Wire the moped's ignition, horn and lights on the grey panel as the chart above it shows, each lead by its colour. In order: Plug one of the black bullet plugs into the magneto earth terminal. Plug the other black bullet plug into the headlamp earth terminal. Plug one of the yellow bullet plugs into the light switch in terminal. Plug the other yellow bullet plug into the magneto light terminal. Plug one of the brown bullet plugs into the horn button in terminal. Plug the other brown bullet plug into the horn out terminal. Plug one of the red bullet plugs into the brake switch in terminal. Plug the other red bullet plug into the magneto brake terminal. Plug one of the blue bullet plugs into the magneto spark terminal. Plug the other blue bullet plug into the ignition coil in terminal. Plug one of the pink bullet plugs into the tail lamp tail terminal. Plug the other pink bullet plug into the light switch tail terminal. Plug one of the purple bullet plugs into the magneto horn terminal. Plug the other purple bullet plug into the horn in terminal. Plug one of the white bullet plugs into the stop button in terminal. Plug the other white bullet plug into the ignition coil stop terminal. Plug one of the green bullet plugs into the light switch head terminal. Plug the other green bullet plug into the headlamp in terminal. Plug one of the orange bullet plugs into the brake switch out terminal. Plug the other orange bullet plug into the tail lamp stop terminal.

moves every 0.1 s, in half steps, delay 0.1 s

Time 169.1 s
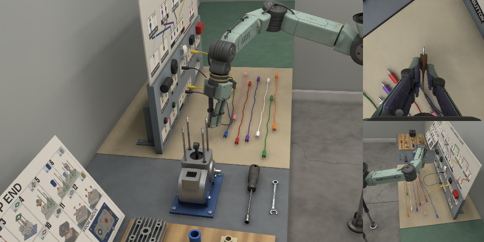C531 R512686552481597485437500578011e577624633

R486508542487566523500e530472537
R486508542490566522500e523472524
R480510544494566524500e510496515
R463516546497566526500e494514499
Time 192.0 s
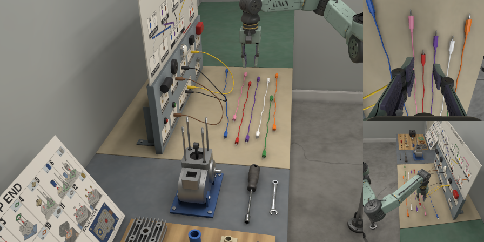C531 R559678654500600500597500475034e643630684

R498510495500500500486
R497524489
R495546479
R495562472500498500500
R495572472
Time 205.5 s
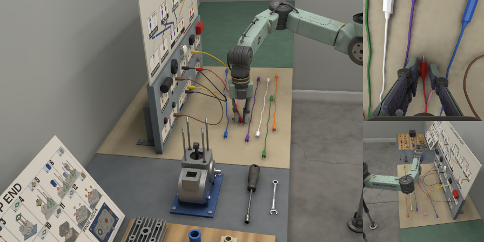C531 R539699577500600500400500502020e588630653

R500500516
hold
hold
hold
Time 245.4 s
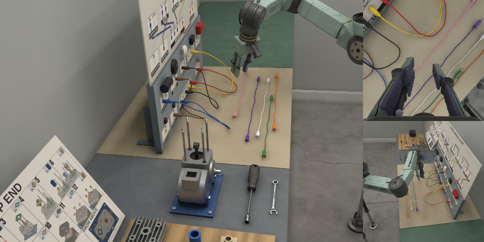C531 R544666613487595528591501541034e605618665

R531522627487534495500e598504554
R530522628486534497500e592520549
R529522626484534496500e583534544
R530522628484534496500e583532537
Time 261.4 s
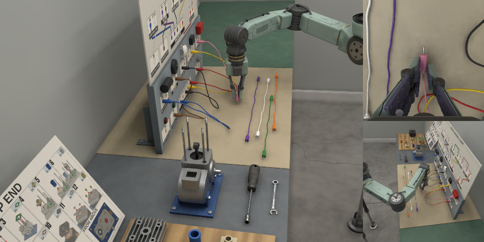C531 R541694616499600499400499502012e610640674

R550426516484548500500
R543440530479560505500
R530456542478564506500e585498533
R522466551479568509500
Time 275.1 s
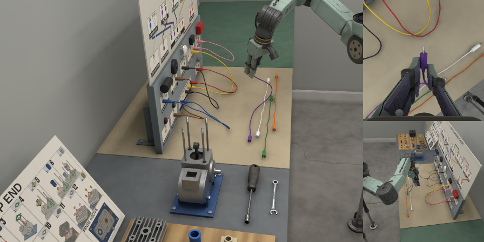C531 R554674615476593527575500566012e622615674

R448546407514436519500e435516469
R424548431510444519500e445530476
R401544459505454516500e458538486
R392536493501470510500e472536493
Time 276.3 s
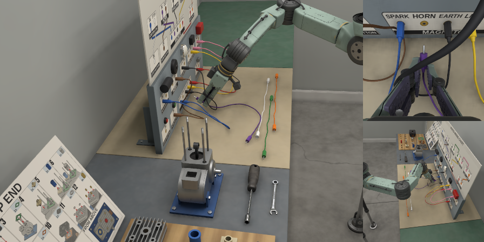C531 R506693604447583514525500597012e598629663

R473506512499498502500
hold
hold
hold
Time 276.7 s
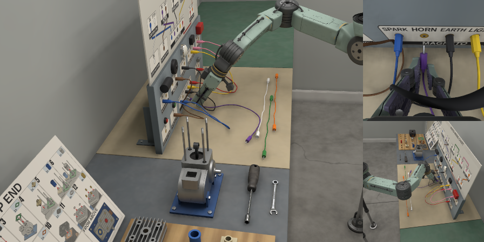C531 R501694606446583513524500597012e596631662

hold
R489500503
R478500506
R475500504
R482500504
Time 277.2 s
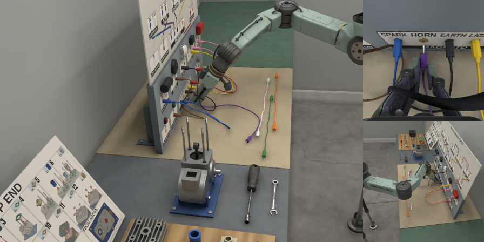C531 R497694607446583513524500597012e595632661

R486498504
R492498502
R495498502501500503500
R497494501502500505500e504490502
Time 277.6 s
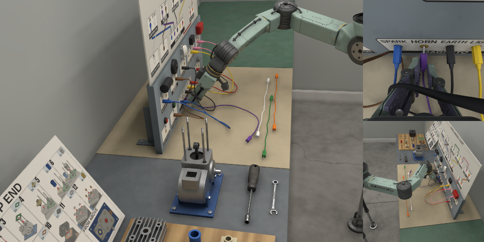C531 R496694607446583513524500597012e594632661

R499490502501498510500
R502484501502498513500
R504480500504498518500
R503476499504498518500
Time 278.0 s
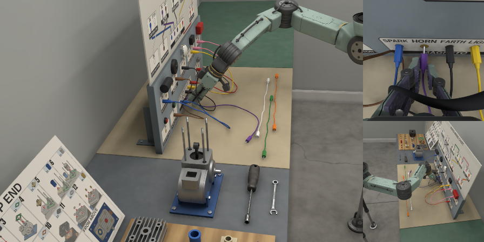C531 R497693607441580514523500597012e596631662

R499478502504498518500
R496480503503498515500
R496488503503498511500
hold
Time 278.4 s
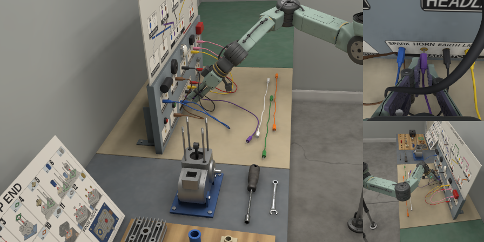C531 R497690607433573515521500598012e598631664

hold
hold
hold
R493496501
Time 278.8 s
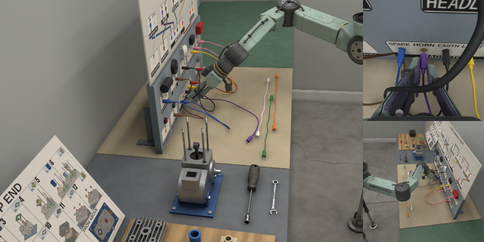C531 R497690607433573515521500598012e598631664

R487496502
R482498504e496498495
R482498504e496498495
R479498505e494500494
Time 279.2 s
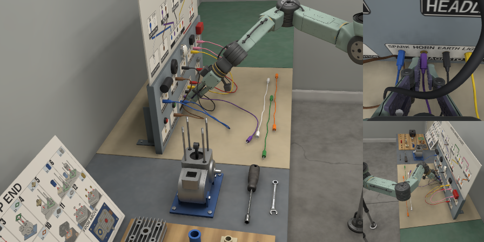C531 R496690607433572515521500598012e598631664

R479500505
R485500503
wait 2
R493498501
R500498500
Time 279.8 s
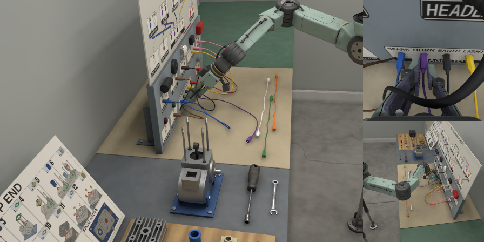C531 R495690607433573515521500598012e597631663

hold
hold
R500496500499500502510
hold
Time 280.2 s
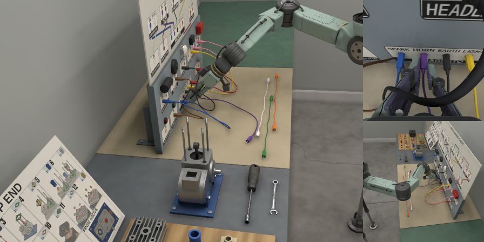C531 R495690608432572515521500598012e597631663

R501498498
hold
hold
R507498499
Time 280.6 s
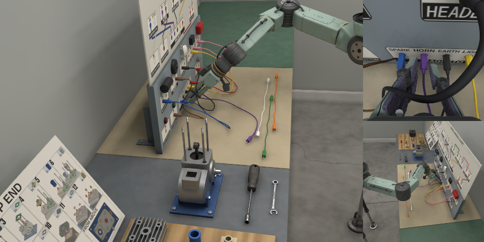C531 R495689607432572515521500598022e598631664

R515494497
R532486492
R550482489501498498500e521476512
R569482483500496496500e530472516
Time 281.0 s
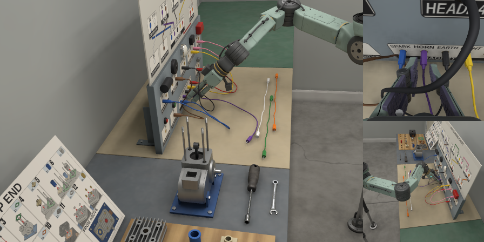C531 R498688607432572515521500598022e599630665

R583482482500494496512e537474520
R592488478498492495500e540480522
R600490475499490493522e544478524
R604492473498488492500e545482522
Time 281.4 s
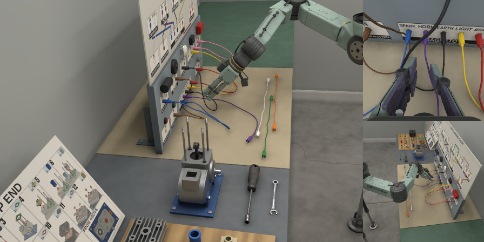C531 R517684602433574511516500599031e609624670

R607492472499486490500e546480521
R611490465499482486500e543478517
R608490454501474482500e535478510
R581492435502462476500
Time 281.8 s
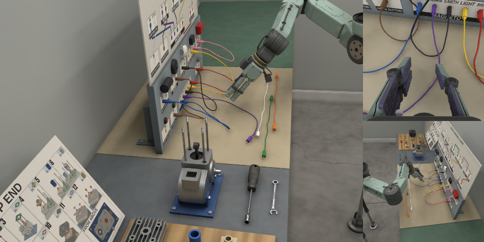C531 R536682597437578504507500600044e616621673

R550494422502450467500
R518492414505442462500
R499492415510442462500
R493494414515442465500
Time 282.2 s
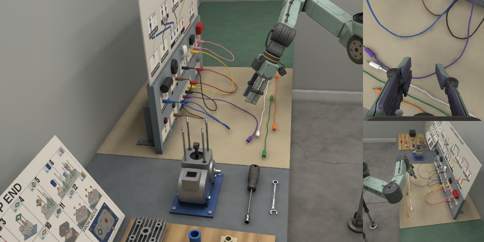C531 R548681582456589489475499597044e613619671

R491494413517440466500e401498418
R490498415519440469500e404496406
R489504416522444473500
R491518417523450479500
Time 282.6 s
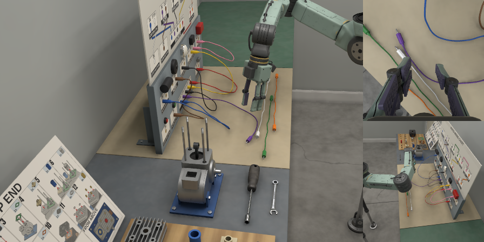C531 R547680564484598488437500578044e593618655

R490530419521458482500
R492530443513472489500
R495520468506486497500
R497508489
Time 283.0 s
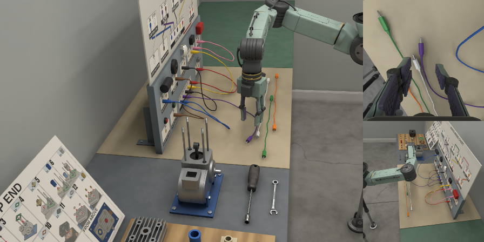C531 R545684549500600499417500556044e578621634

Re500494496
hold
hold
hold
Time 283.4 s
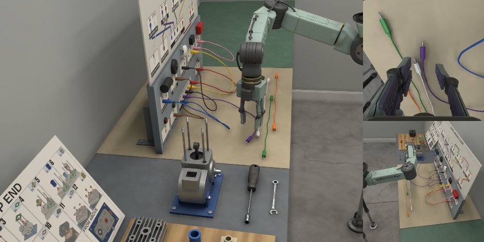C531 R544686548500600500416500554044e577621632

R500500500
R499504497500500500475
R498510492
R493522484500498500500
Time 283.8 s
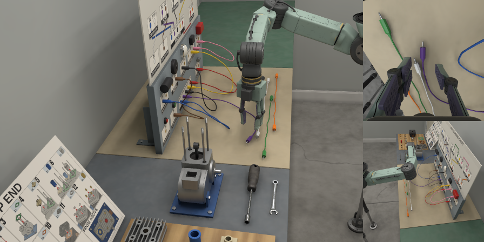C531 R544686547499600500416500554041e577621632

R486534476
R486542476
R490546481500498500500
R494542490e491520488
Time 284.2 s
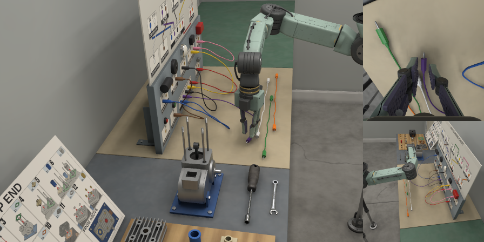C531 R542693543500600500415500553019e574625628

R497530496e496510495
R500518500e498506499
R500510500e501502503
R502504505
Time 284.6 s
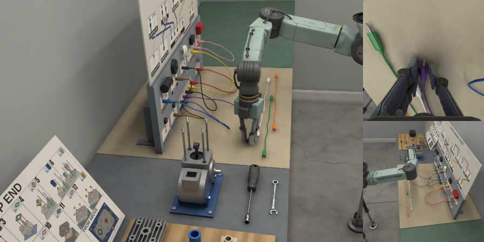C531 R541699542500600500415500553019e573628626

R507500516
R514500524
R516500525
R513500518
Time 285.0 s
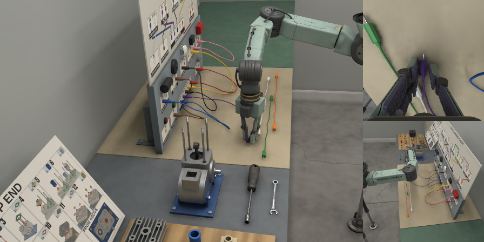C531 R544699546499600500415499553019e575628630

R507500508
hold
hold
R502500501501502498500
R502500501501502498481
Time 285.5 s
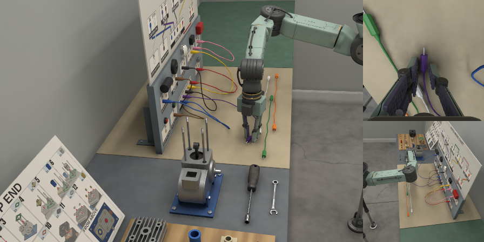C531 R544699547499600500415500553019e575628632

hold
hold
hold
hold
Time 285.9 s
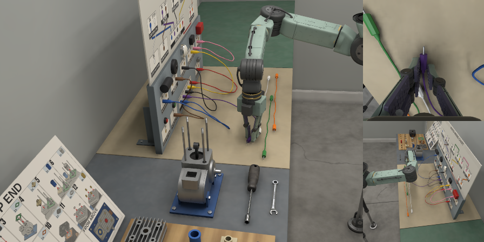C531 R545699547500600500416500554013e575628631

hold
hold
hold
hold
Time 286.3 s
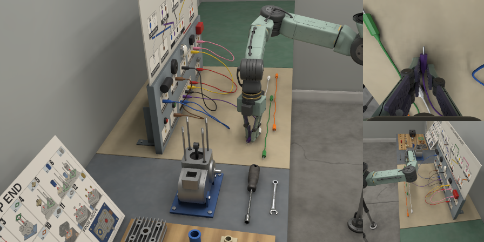C531 R545699547500600500416500554012e575628631

hold
R500492500
R500482500
R499460502497504501500e508480507
R499440502496506503500e513466509
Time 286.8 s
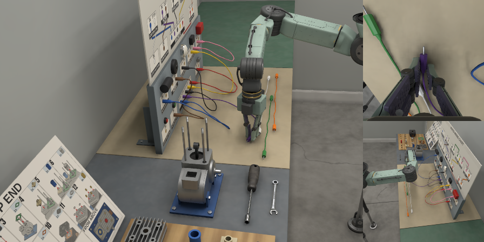C531 R545698547500600500416500554012e575627631

R500416504496512503500e518456512
R499406506494518503500e523456517
R490406518488534509500e526474535
R480412528482548515500e531490551
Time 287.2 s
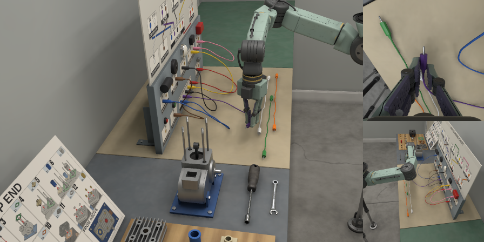C531 R544680548497600496422500562012e580618636

R473438537482558520500
R466464541483562523500
R465478542485562526500e529506546
R464480544489564528500e524506539
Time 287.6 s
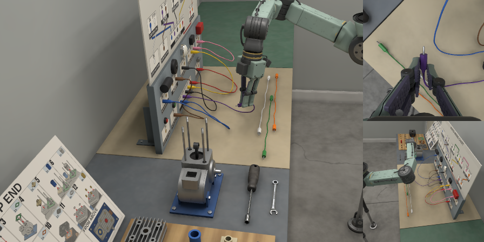C531 R539669555482598489448500586012e586616644

R462480543491562529500e521494523
R456482542495560529500e509500512
R435486547498558529500e496506498
R412492547500552525500e488498484
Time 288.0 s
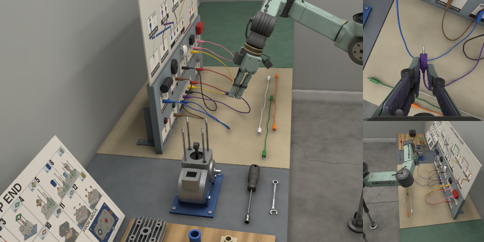C531 R531664564459591496490500599012e590617650

R400498541502538517500e485496478
R402502533501522510500e480506475
R408506527501512507500e480510478
R412508522502508505500
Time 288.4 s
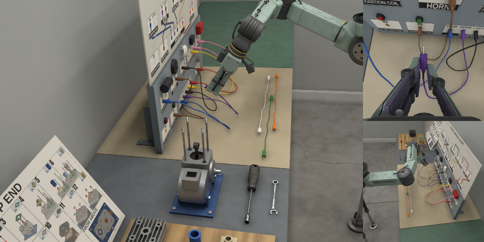C531 R513664572448585509518500598012e587618646

R425508516502504505500
R438506514501504503500
R456504510501504503500
R471502507
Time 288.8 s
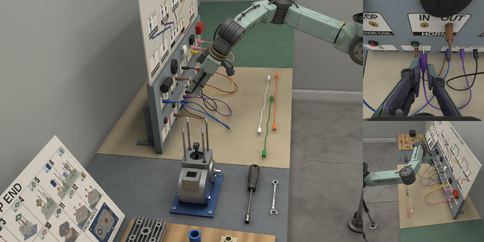C531 R497665576446584512523500597012e583621642

R487502502
hold
hold
hold
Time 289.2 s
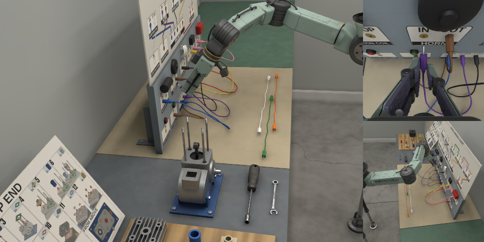C531 R493665577446583513524500597012e581622640

R489498503e500492496
R477496505
R474496506
R481500505
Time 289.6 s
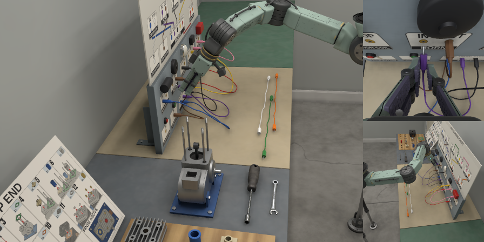C531 R490665578446583513524500597012e581621640

R487500502
R492500502
R495498502501500503500
R499494502502498505500
